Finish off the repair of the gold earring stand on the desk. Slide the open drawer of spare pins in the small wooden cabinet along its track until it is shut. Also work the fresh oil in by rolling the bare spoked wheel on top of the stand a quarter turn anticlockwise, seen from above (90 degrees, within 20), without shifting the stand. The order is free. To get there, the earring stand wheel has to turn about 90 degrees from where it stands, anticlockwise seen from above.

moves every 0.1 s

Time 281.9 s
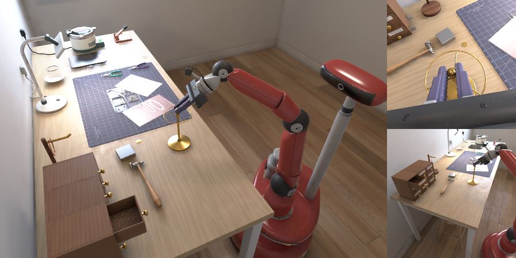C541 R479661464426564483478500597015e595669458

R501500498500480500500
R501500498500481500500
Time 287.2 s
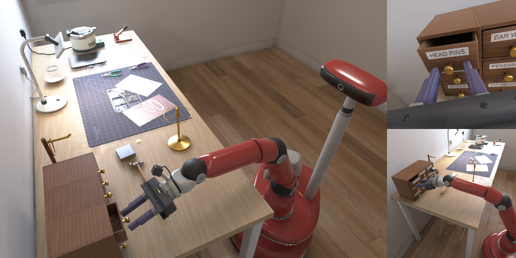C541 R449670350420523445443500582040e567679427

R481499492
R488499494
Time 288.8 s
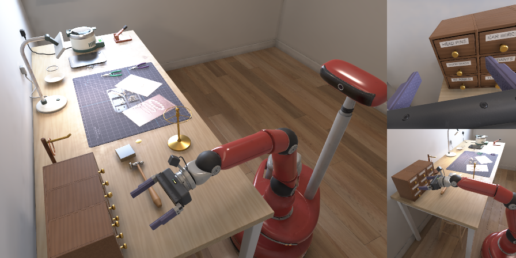C541 R460665356419521445443500582110e579673434

hold
hold
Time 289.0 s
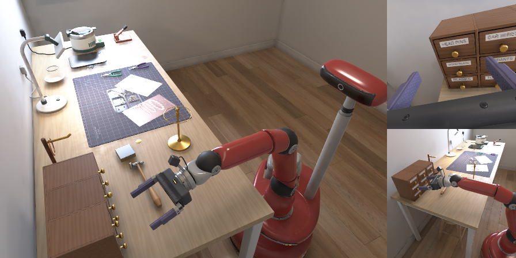C541 R460665356419521445443500582110e579673435

hold
hold
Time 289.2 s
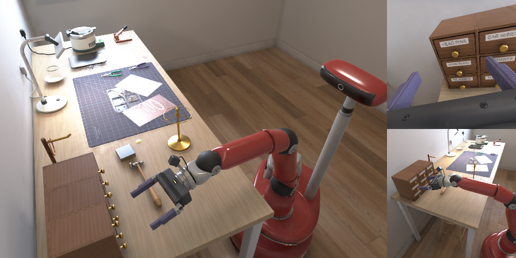C541 R460665356419521445443500582110e579673435

hold
hold
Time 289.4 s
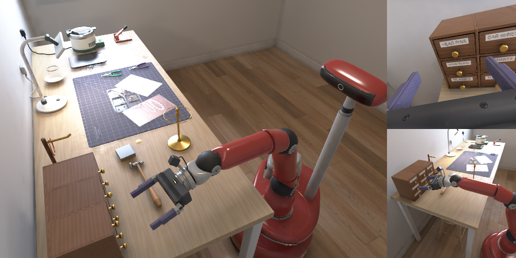C541 R460665356419521445443500582110e579673435

done
